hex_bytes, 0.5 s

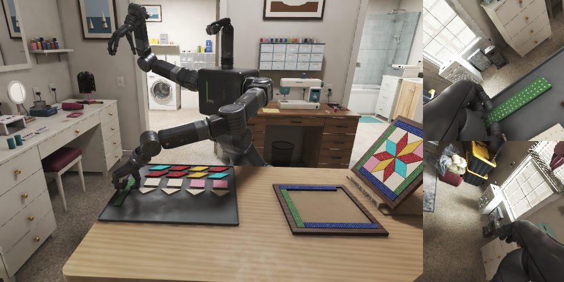R -437 41 1368, 0 100 0, -67 0 -74, 96, tips 15 -12 123, 21 106 124, 4 106 125, -13 107 122, -28 104 102. L -307 510 836, 0 100 0, 100 0 -5, 10, tips 17 -29 106, 18 -63 108, 7 -44 73, -10 -40 65, -21 -39 59. Base. Camera 514, 0 35 94, 100 -1 0

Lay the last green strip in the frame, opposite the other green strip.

8008008008008008000008008008008008008008008008008008008008008008007F382E694800800800FFF80B7ED8048038137F78017FF7CD8018047CE80C7FF7D7800800800
